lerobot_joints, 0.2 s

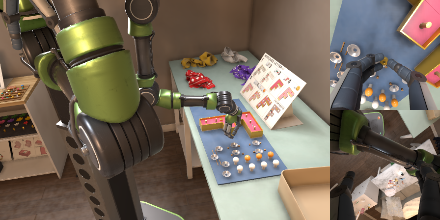R joints 29 79 128 20 115 -14, 233 -344 1600, 0 0 -100, 100 0 0, 126, tips 0 -75 146, 12 74 147, -12 74 147. L joints 24 -11 96 -27 -56 -133, 392 403 867, 0 -2 -100, 47 88 -2, 7, tips 0 13 145, 12 -10 146, -12 -11 146. Torso joints 791. Base. Camera 625 -626 1736, -42 71 -56, 89 45 -9
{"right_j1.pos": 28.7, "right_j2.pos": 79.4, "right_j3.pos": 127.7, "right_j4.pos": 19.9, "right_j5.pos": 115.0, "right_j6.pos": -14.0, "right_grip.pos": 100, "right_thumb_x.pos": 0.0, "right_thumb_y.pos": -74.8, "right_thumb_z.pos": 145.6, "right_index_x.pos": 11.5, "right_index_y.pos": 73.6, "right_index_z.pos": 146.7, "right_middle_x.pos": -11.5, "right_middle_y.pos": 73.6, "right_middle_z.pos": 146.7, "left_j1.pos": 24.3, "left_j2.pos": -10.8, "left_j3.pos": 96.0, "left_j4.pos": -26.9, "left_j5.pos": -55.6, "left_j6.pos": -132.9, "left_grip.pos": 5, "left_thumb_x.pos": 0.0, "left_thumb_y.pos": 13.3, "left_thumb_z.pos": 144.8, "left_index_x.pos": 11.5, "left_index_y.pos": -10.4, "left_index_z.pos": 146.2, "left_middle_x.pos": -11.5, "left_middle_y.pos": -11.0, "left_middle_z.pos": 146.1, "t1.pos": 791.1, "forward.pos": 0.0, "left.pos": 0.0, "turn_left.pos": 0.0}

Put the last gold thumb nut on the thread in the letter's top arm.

{"right_j1.pos": 28.6, "right_j2.pos": 79.4, "right_j3.pos": 127.7, "right_j4.pos": 19.9, "right_j5.pos": 115.0, "right_j6.pos": -13.9, "right_grip.pos": 100, "right_thumb_x.pos": 0.0, "right_thumb_y.pos": -74.8, "right_thumb_z.pos": 145.6, "right_index_x.pos": 11.5, "right_index_y.pos": 73.6, "right_index_z.pos": 146.8, "right_middle_x.pos": -11.5, "right_middle_y.pos": 73.6, "right_middle_z.pos": 146.8, "left_j1.pos": 31.4, "left_j2.pos": -1.6, "left_j3.pos": 89.2, "left_j4.pos": -22.3, "left_j5.pos": -54.8, "left_j6.pos": -142.1, "left_grip.pos": 0, "left_thumb_x.pos": 0.0, "left_thumb_y.pos": 9.3, "left_thumb_z.pos": 143.8, "left_index_x.pos": 11.5, "left_index_y.pos": -5.4, "left_index_z.pos": 145.2, "left_middle_x.pos": -11.5, "left_middle_y.pos": -8.0, "left_middle_z.pos": 146.1, "t1.pos": 791.1, "forward.pos": 0.0, "left.pos": 0.0, "turn_left.pos": 0.0}
